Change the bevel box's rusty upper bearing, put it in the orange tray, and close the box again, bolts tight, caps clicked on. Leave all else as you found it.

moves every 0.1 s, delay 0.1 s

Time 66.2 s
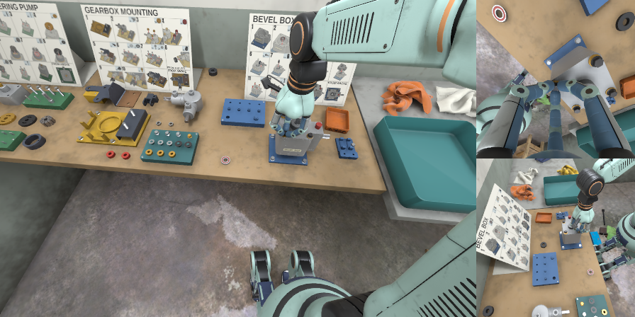C558 R533604336500600500587500550006t500489646i510507646m490505646e548507257

R500499500500440500500
R500499500500440500500
R499499500500440500500
R499499500500441500500
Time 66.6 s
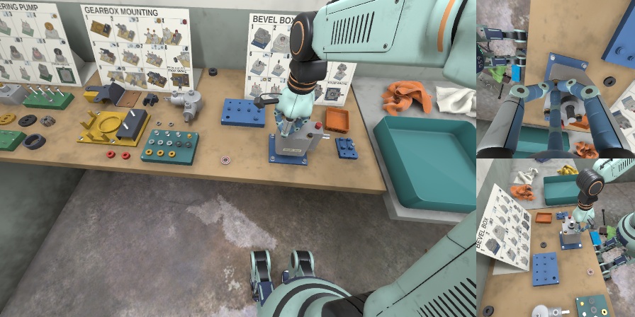C558 R533603336500600500515500599006t500489646i509506646m490505646e548507257

R500499500500441500500
R500500500500441500500
R499500500500441500500
R499499500500440500500i486488490m516494491
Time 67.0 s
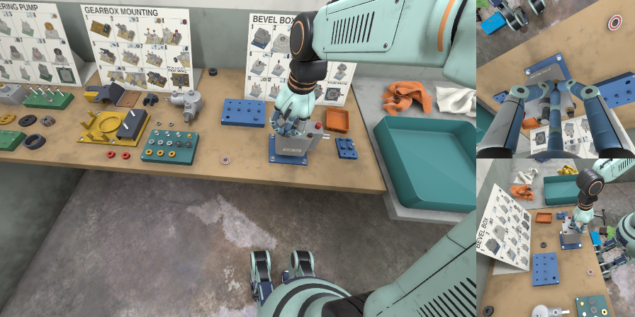C558 R533604336500600500441500581006t500489646i509506646m490505646e548507257

R499499500500440500500
R499500500500440500500
R499500500501441500500
R499499499501441500500
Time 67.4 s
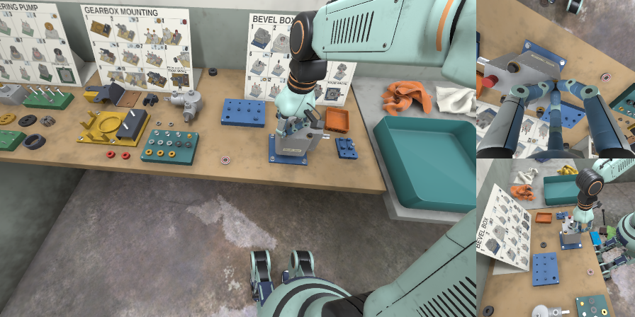C558 R533603336500600500400500505006t500489646i510505646m490506646e548508257

R500499499500440500500
R500500500500440500500
R499500500500441500500
R500499499500440500500
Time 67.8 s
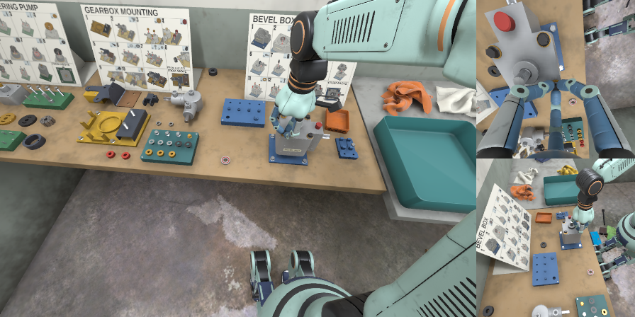C558 R533603336499600500433499426006t500489646i510505646m491506646e548507257

R500499499501444500500
R500500499501465500500
hold
R500499500500498500500
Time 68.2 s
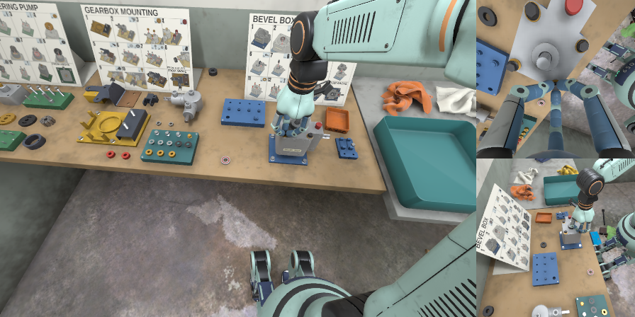C558 R533603336499600500492500400006t500489646i510505646m491506646e548507257

hold
Rt500509496i489493494m510496495
Rt500507497i491494495m508496496
R500499500500502500500t500503499i497498499m503499499
R500498500500508500500t500499500i501500500m499500500
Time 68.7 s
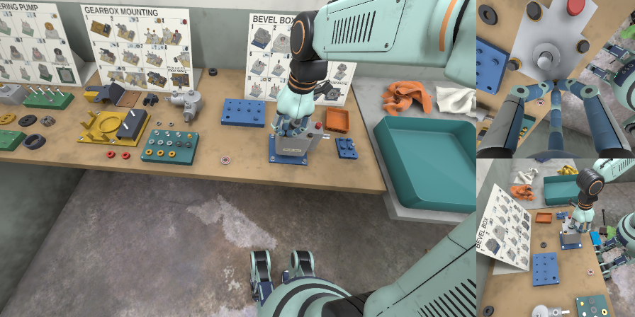C558 R533603336499600500492500400007t500488647i511505647m490506646e548507257

R500498500500527500500t500497499i502501499m498502499
R500498500500548500500t500498499i502501499m498501499
R500498500499557500500
R500499500499560500500
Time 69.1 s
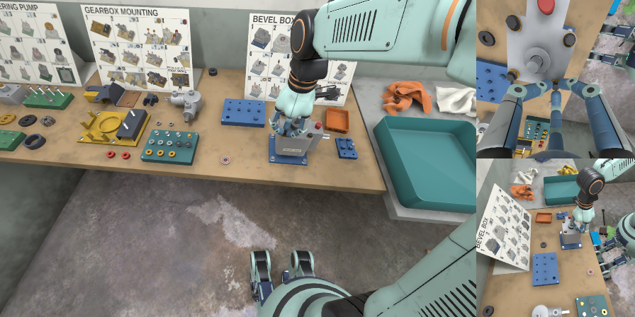C558 R533602336500600500445500416012t500485646i513506646m488507645e548507257

R500500500500560500500t500499500i501501500
R500501500500560500500i500501500m499500501
R500500500500560500500
R500500500500559500500m499501501
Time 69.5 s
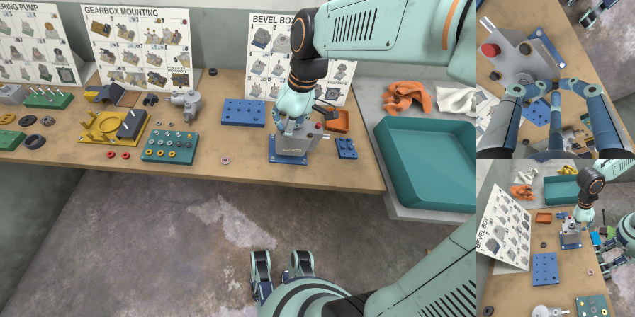C558 R533602336500600500400500491014t500485646i514507646m487508646e548507256

R500500500500559500500i500501500
R500500500499560501500m499500500
R500500500500559501500
R500500500500560500500
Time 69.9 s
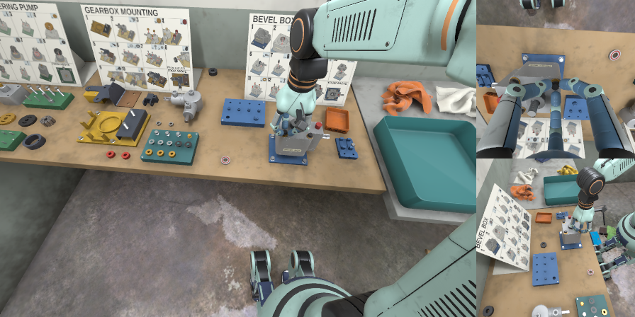C558 R533602336500600500430500571015t500484646i514508646m487508646e548507256

R500500500500560500500
R500500500500560500500
R500500500500559500500
R500500500500558501500
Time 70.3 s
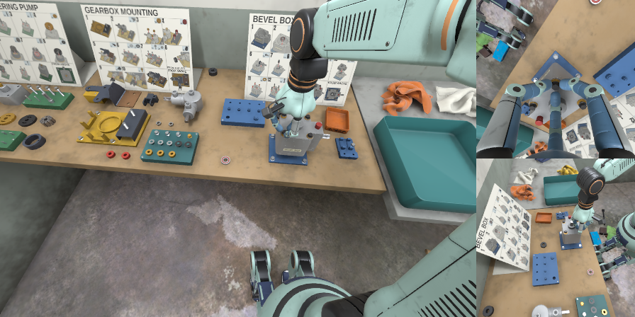C558 R533602336500600500513500599015t500484646i514508646m486508646e548507256

R500500500500559501500
R500500500500560500500
R500500500500559500500
R500500500500560500500
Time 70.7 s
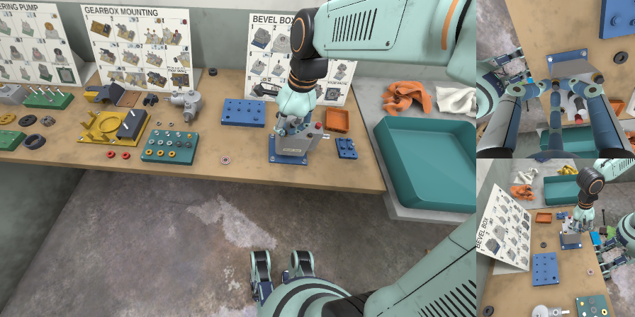C558 R533602336500600500585500552015t500484646i514508646m486508646e548507257

R500500500500559500500
R500500500500559500500
R500502500500559500500
R500503500500555500500
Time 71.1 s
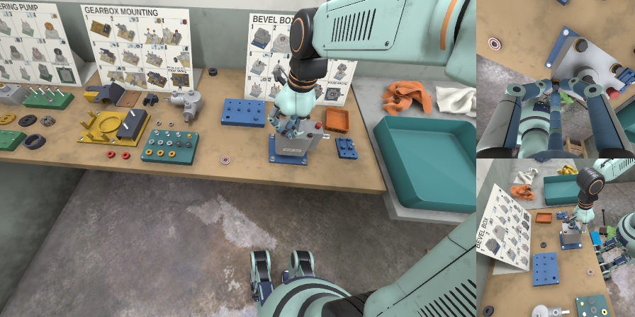C558 R533602336500600500594500467015t500484646i514508646m486508646e548507257

R500502500500534500500
R500501499500512500500
hold
hold
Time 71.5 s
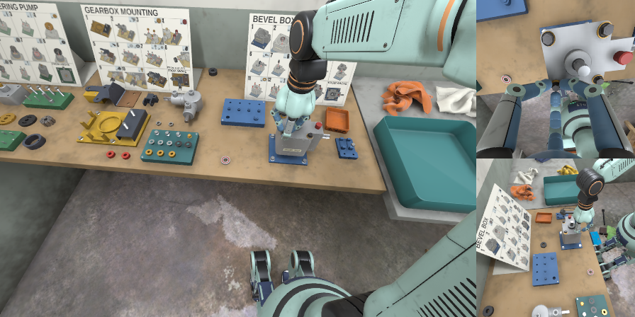C558 R533603336500600500573500431015t500484646i514508646m486508646e548507257

R500500501500498500500t500504500i496498500m504498500
R500500501500492500500
R500500500500474500500t500504500i496498500m504498500
R500500500500455500500t500499500i500499500
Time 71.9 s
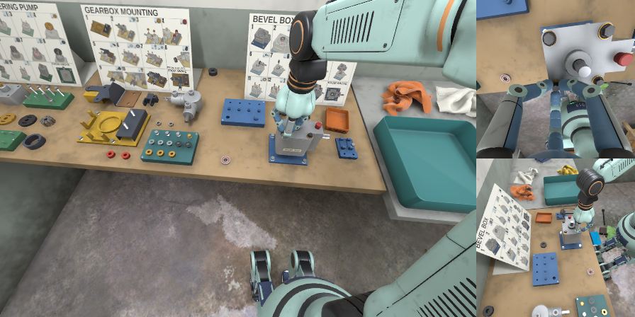C558 R533603336500600500579500439010t500487646i511507647m488506647e548507257

R500500500500446500500t500504498i494496497m506497497
R500500500500444500500t500509495i489492492m512494492
R500500500500444500500t500513493i484489489m517492489
R499499500500444500500i485490490m516492490
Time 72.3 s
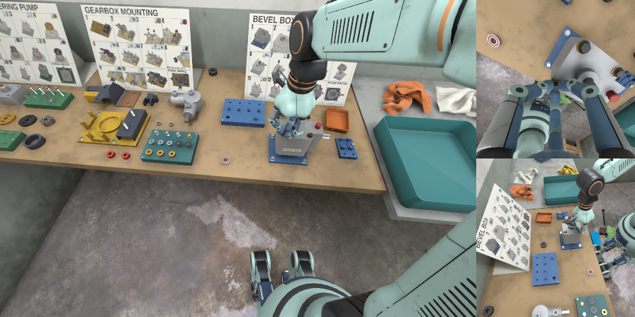C558 R533603336500600500599500514007t500488646i510507646m490505646e548507257

R499499500500444500500m515493491
R500499500500444500500t500511495
R500499500500444500500
R499499500500444500500
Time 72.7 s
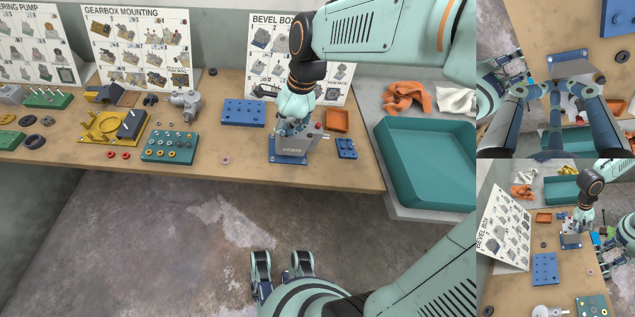C558 R533603336500600500556500583007t500489646i510507646m490505646e548507257

R499499500500445500500
R499499500500444500500
R499499500500444500500
R499499500500445500500
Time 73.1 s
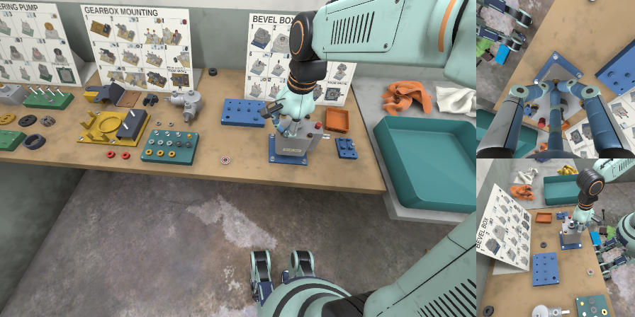C558 R533603336500600500476500597007t500489646i509507646m490505646e548507257

R499499500500444500500t500511494i487489491
R499499500500444500500
R499499500500444500500
R499499500500444500500
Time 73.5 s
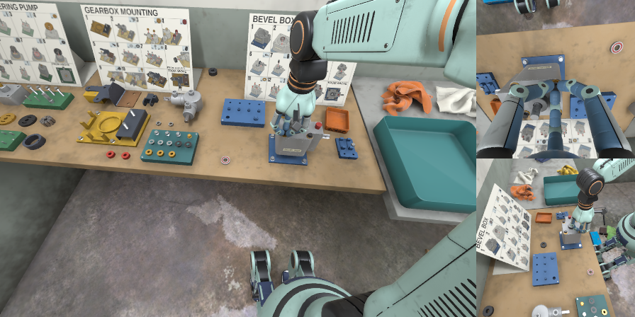C558 R533603336500600500411500546007t500488646i510506646m490505646e548507257

R499499500500445500500
R500499499500444500500
R500499499500444500500
R500499500500444500500
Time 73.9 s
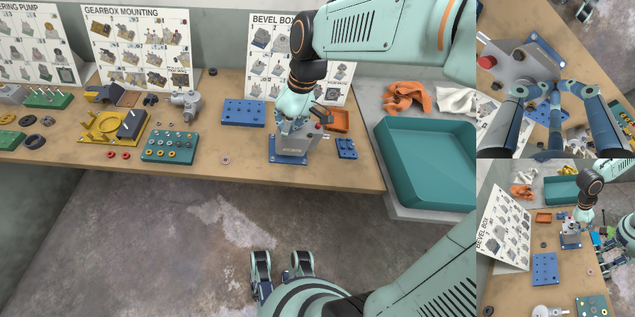C558 R533603336500600500406500465007t500488646i510505646m490505646e548507257

R500499500500444500500
R500499499501445500500
R500499499501444500500i485492491
R500497500500448500500
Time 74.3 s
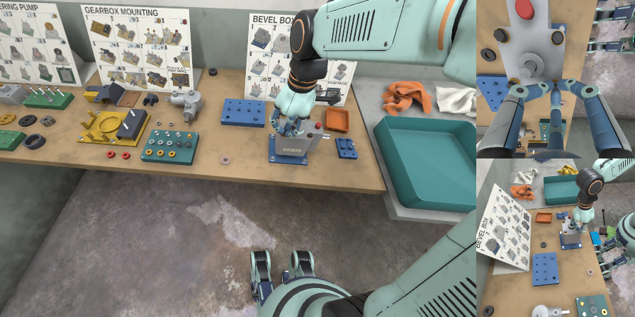C558 R533603336500600500463500407006t500488646i511505646m491506646e548507257

R500498500500467500500
R500499500
hold
R500500500500500500500
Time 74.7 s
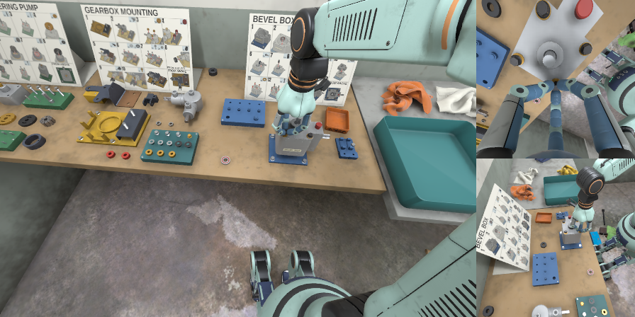C558 R533602336500600500502500400006t500489646i511505646m491506646e548507256

Rm513492492
Rt500509495i488494493m510494494
Rt500503498i496498498m503498498
R500501500500503500500t500499500i501500500m499501500
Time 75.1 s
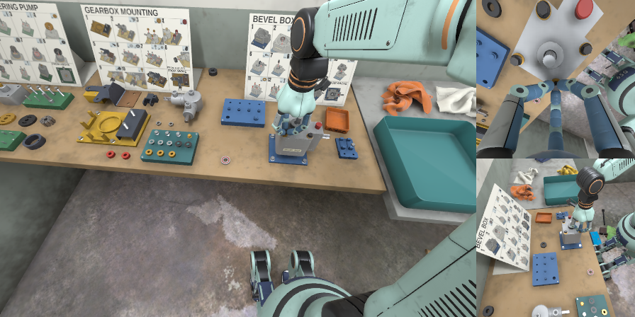C558 R533602336500600500502500400007t500488646i511506646m490506646e548507256

R500498500500516500500t500497500i502501500m498501500
R500494500500532500500t500498500
R500491500500546500500
R501490500500554500500m499501500
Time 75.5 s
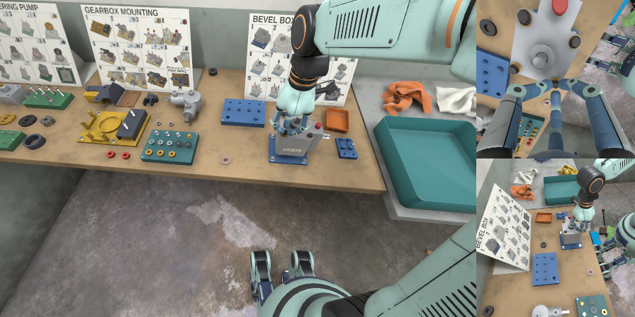C558 R533600336500600500460500409012t500486646i513507646m489507646e548507256

R503490500500557500500t500499500i501501500m498501500
R504491499499558500500
R507494499499560500500t500499501m498501501
R509496500500560500500
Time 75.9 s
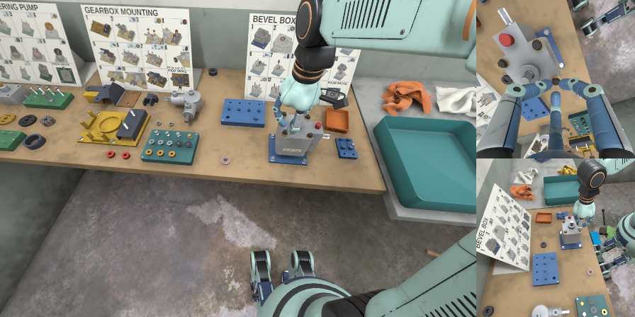C558 R535596336500600500404500472014t500485646i514507646m487508646e549507254

R512498499500559500500
R514499498500559500500
R515500499500559500500
R516500499500559500500
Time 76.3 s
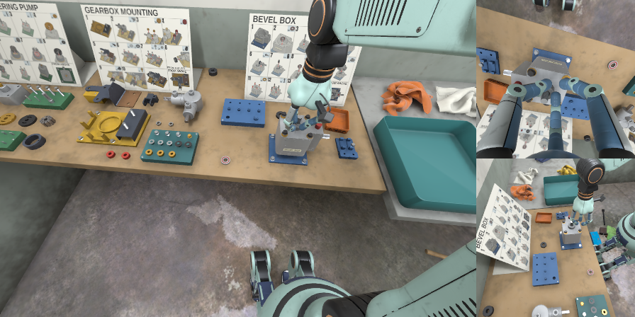C558 R540596336500600500418500558015t500484647i514507646m486508647e550506253

R517500498499558500500
R516500498500558500500
R515501499500559500500
R512502499500560500500
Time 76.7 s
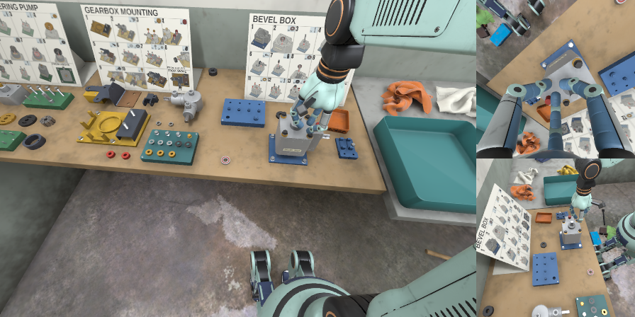C558 R547596335500600500480500598015t500484647i514507646m486508647e550506252

R510504499500559500500
R507505500500558500500
R505508500500559500500
R503510500500560500500
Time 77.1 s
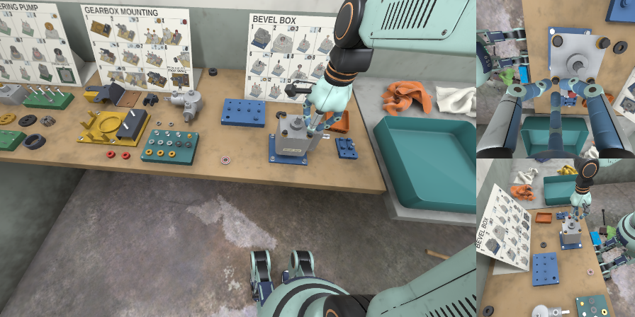C558 R551598335500600500572500569015t500484647i514507646m486508647e551506252

R501510500500559500500
R500510500500559500500
R500508499500558500500
R500507500500558500500
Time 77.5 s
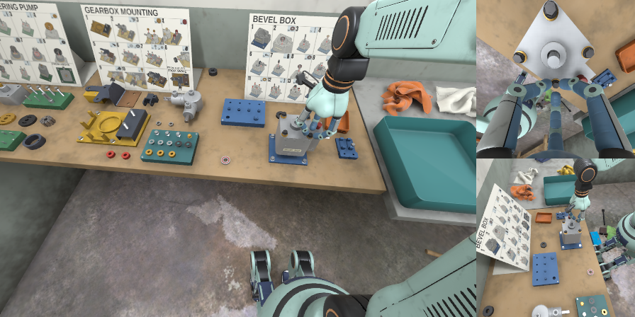C558 R551602334500600500599500489015t500484647i514507646m486508647e551506254

R500505500500550500500
R500504500500538500500
R500502500500521500500
R500501500
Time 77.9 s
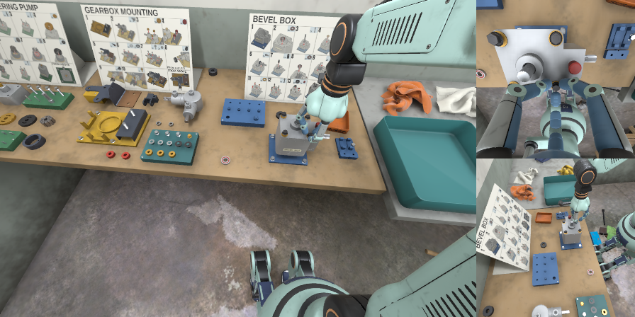C558 R551604334500600500578500437015t500484647i514507646m486508647e551507255

hold
hold
R500500500500499500500t500505500i496498500m504497500
R500500500500498500500
R500500500500498500500t500506500i496498500m505497500
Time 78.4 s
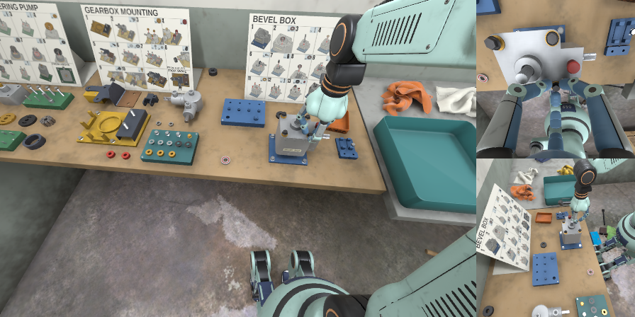C558 R551604335500600500578500437011t500487647i512507646m488507647e551507254

R500500500500496500500t500501500i499500500m501499500
R500501500500488500500t500508496i490495495m510494494
R500501500500480500500t500514491i482489488m519489487
R500501500500476500500t500519488i476486483m525487482
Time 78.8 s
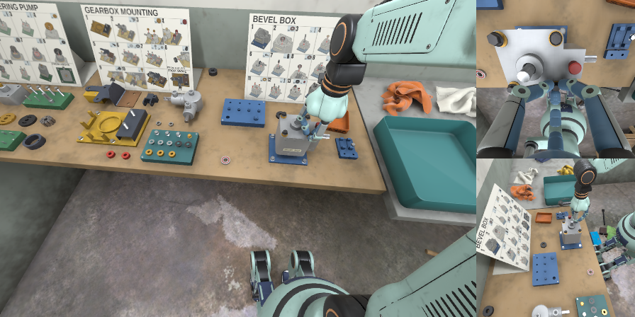C558 R551604335500600500585500448008t500489647i511507647m489505647e551507255

R500500500500476500500t500516491i481487486m521490486
R500500500500476500500
R500500500500475500500m521491486
R500500500500476500500t500515491i482487487
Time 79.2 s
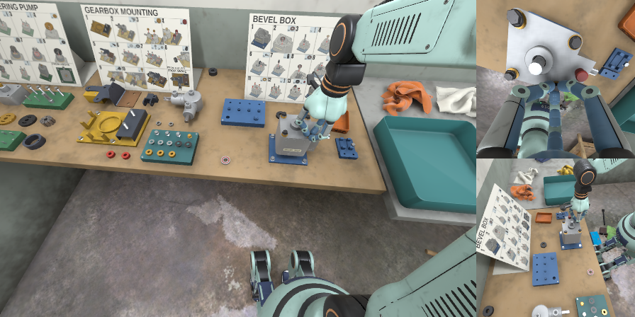C558 R551604335500600500598500482006t500490646i510507646m489504646e551507255

R500500500501478500500
R500500500501486500500
R500500500500495500500
hold
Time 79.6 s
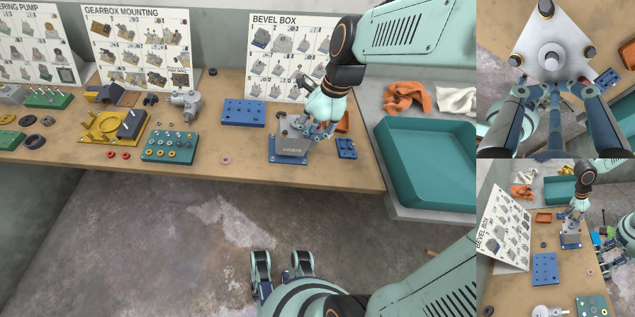C558 R551604334500600500600500508006t500490646i510506646m490505646e551507254

hold
Ri482486487m521492487
R500500500500487500500t500514492i484487488m520493488
R500499500500463500500t500512493i485488489m518493489
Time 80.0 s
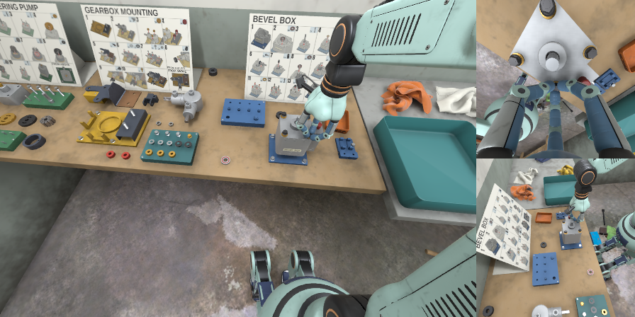C558 R551604334500600500599500510006t500490646i510506646m490505646e551507255

R500499500500447500500t500512494i486489490m517493490
R500500501500442500500t500513493i484489489m518492489
R500500501500440500500
R500499501500441500500
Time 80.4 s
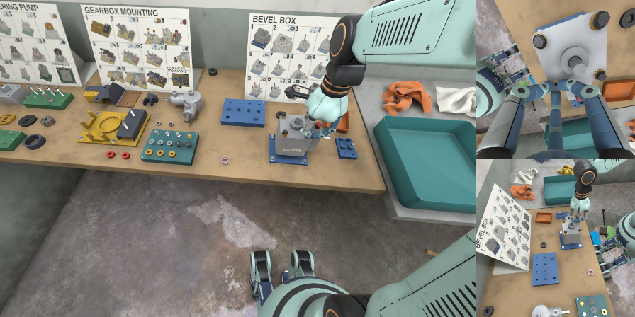C558 R551604334500600500563500577006t500490646i510505646m490505646e551507255

R500499501500441500500
R499500501500440500500t500513493i485489490m517493490
R499500501500440500500
R499500500500440500500
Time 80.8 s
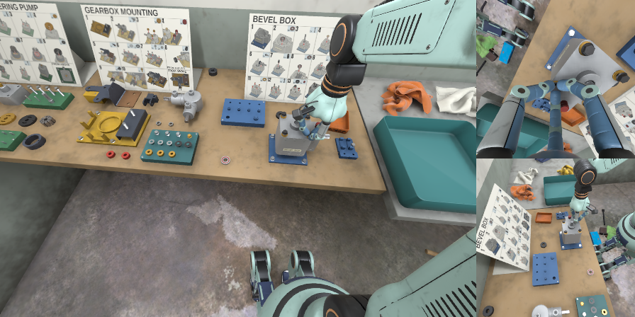C558 R551604334500600500480500598006t500489646i510505646m490505646e551507255

R499500500500440500500
R499499500500441500500
R499499500500441500500
R499500500500440500500
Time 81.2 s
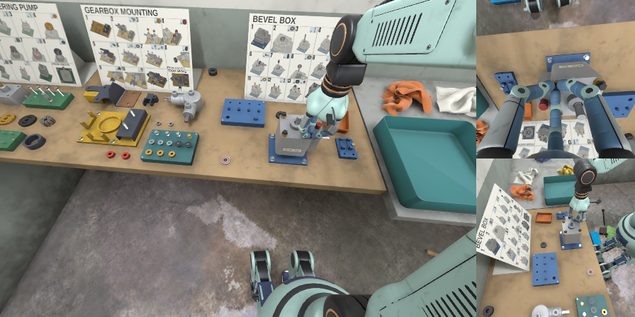C558 R551604334500600500411500546006t500489646i511505646m490505646e551507254

R499500500500440500500
R499499500500440500500
R499500500500441500500
R499500499500440500500
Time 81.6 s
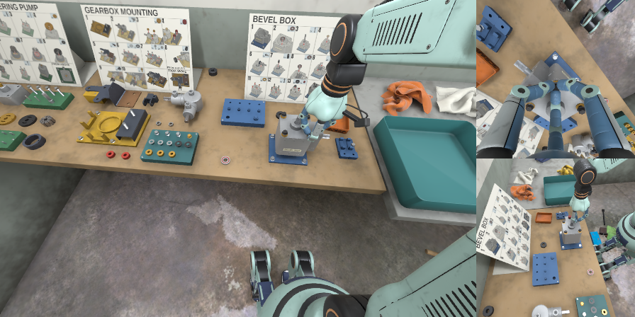C558 R551604335500600500408500460006t500489646i511505646m490506646e551507255

R499499499500441500500
R499500499500441500500
R500500499500455500500
R500500499500478500500t500512494i484491490m515493491
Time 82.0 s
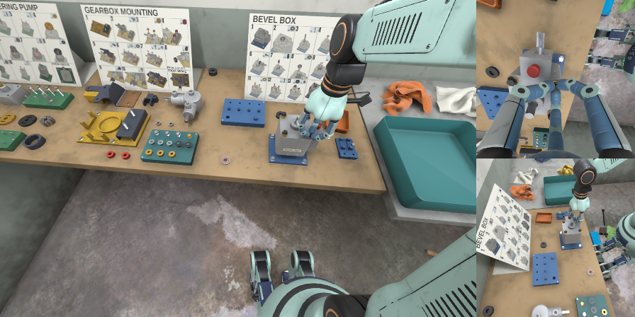C558 R551604335500600500472500404006t500489646i511505646m491506646e551507254

hold
hold
hold
R500499500500502500500t500510495i487493492m512494493
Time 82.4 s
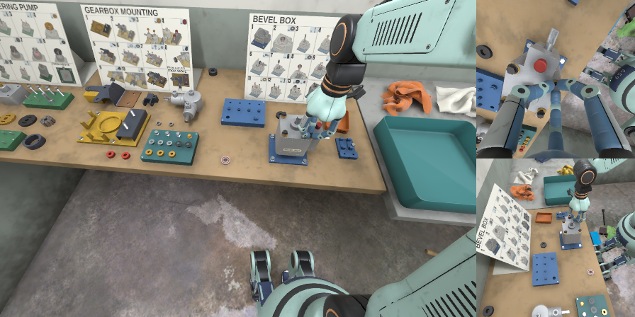C558 R551604335500600500482500402006t500489646i511505646m491506646e551507254

R500498500500507500500t500504498i495497497m505498497
R500497499500527500500t500499500i501500500m499500500
R500497499500548500500t500497500i502501500m498501500
R500498500500557500500t500497500i502502500m497501500
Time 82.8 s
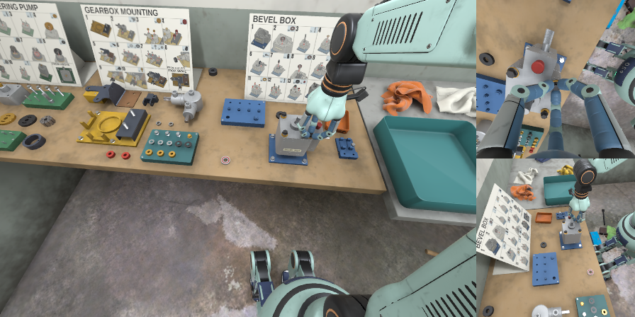C558 R551603334500600500455500411010t500487647i513505647m489507647e551506254

R500499500500559500500
R500500500500559500500
R500500500500559500500
R500500500500559500500t500499500i500501500
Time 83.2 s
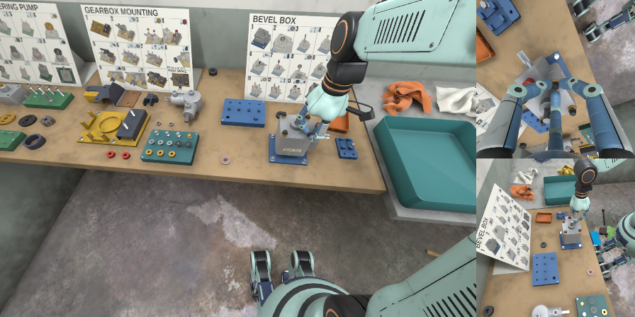C558 R551603334500600500402500478014t500485647i514507647m487507646e551506254

R500500500500560501500
R500500500500559501500m499501500
R500500500499559500500
R500500500499560500500
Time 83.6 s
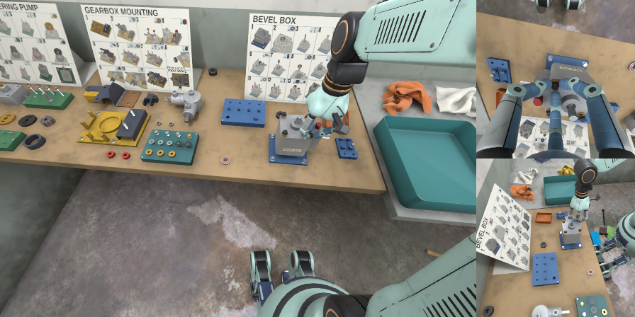C558 R551603334500600500415499553015t500484647i514508647m487507646e551506254

R500500501500560500500
R500500500500559500500
R500500500500558500500
R500500500500559500500
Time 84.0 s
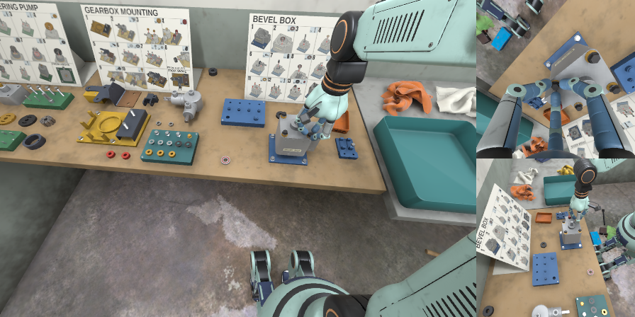C558 R551603334500600500500500600016t500484647i514508647m486508647e551506254

R500500500500560500500
R500500500500560500500
R500501500500559500500
R500500500500559500500
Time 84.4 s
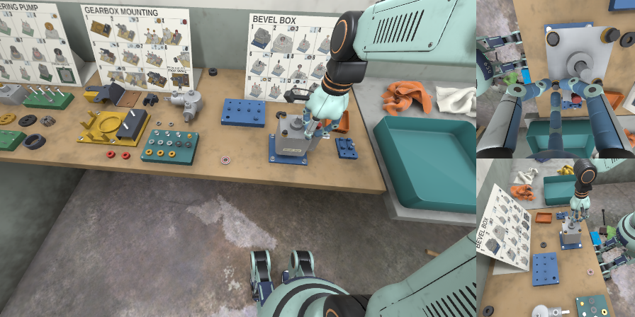C558 R551603334500600500578500563016t500484647i514508646m486508647e551507254

R500500500500560500500
R500500500500559500500
R500500500500559500500
R500502500500560500500
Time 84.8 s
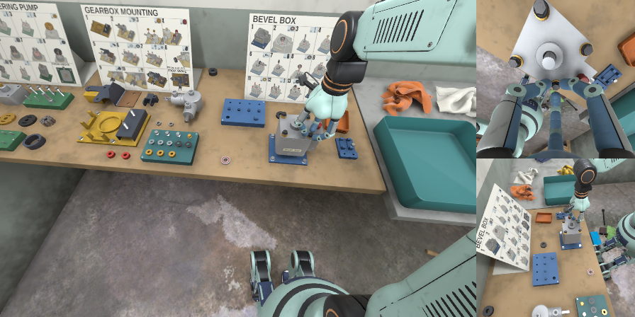C558 R551603334500600499598500478016t500484647i514508646m486508647e551507254

R500503500500555500500
R500502500500534500500
R500501500500512500500
hold
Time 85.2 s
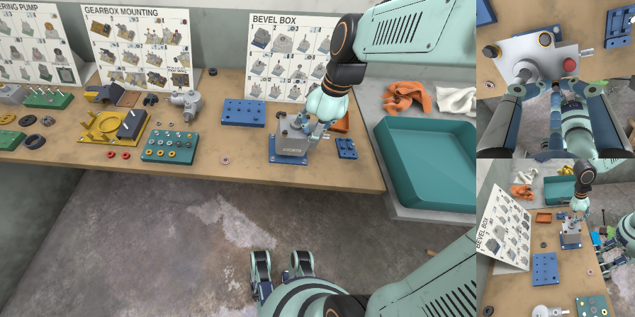C558 R551604335499600500566500425016t500484647i514508646m486508647e551507255

R500500500
Rt500506500i496498500m504497500
R500500500500498500500
R500500500500492500500t500506500i496498500m504497500
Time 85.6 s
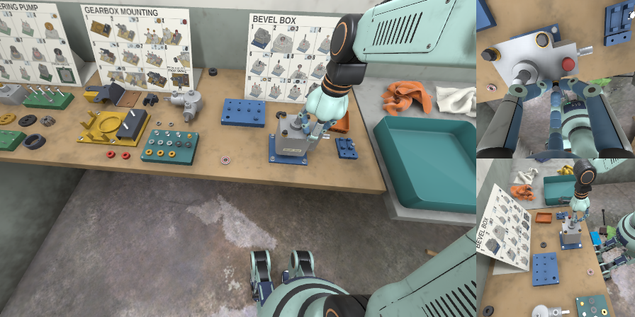C558 R551604335499600500566500425010t500488647i512507647m488507647e551507255

R500500500500472500500t500501499i499500500
R500500500501452500500t500506496i493496496m507497496
R500500500501442500500t500511494i488492492m513494492
R500500500500440500500t500514493i484489489m517492489
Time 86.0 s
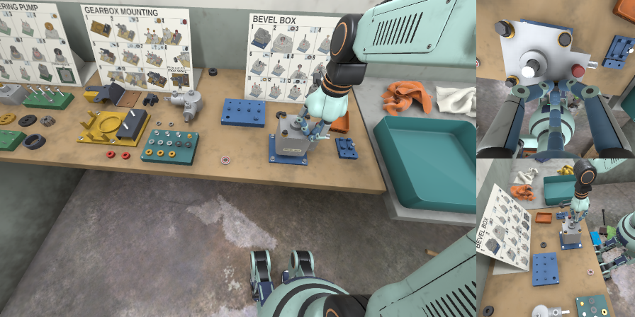C558 R551604335500600500597501476007t500489646i510507646m489505646e551507254

R500500500500440500500
R500499500500441500500
R500499500500441500500
R500499500500441500500
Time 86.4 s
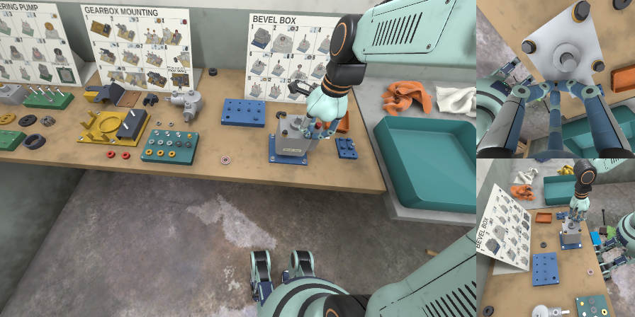C558 R551604334500600500580500561006t500490646i510507646m490505646e551507255

R500499500501441500500
R500499501501440500500
R500499501500441500500
R500499501500440500500i486489490m517493490
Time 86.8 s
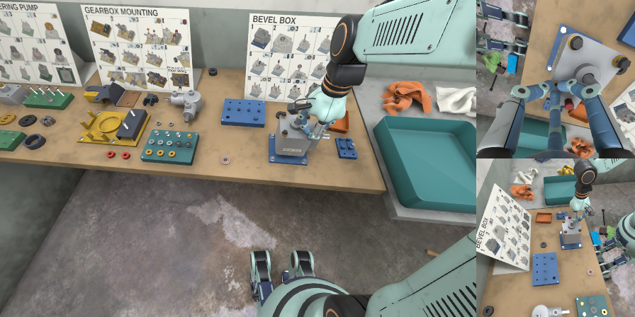C558 R551604334500600500503500600006t500489647i510506646m490505646e551507254

R499499501500440500500
R499499500500440500500
R499499500500441500500
R499499500500441500500
